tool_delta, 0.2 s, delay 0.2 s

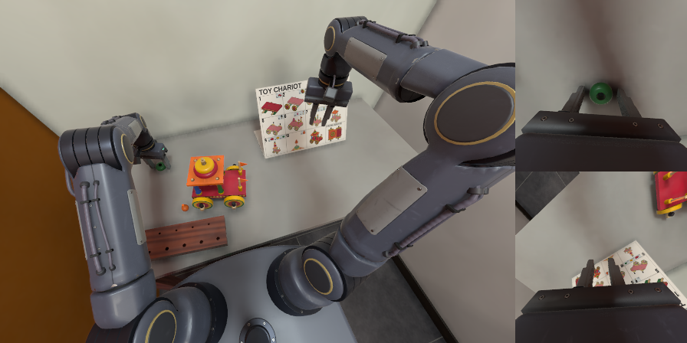R 184 397 462, 0 100 0, -98 0 21, 26. L -410 655 481, 0 100 0, -100 0 6, 60. Base. Camera 669, 0 82 57, 100 0 0

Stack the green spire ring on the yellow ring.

R500500500500500500500 L500501500499500500469 B500500500
